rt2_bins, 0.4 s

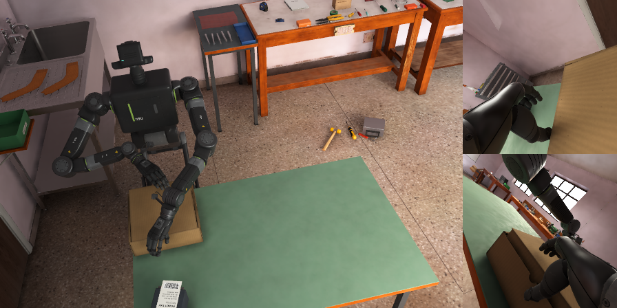R 364 18 121, 44 28 -86, 67 53 51, 88, tips 15 -5 124, 21 99 125, 4 98 125, -13 99 122, -28 99 105. L 689 -8 93, 22 -3 -98, -65 74 -17, 61, tips 15 -9 125, 21 -85 126, 4 -85 125, -13 -85 121, -28 -87 109. Base. Camera 1712 236 1499, -73 7 -68, 17 98 -8

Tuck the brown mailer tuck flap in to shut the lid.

0 122 123 130 116 145 127 17 128 128 128 128 128 128 128 128 128 128 128 128 128 128 128 128 128 128 128 128 128 93 128 128 128 128 128 128 128 128 128 128 128 128 128 128 128 128 128 128
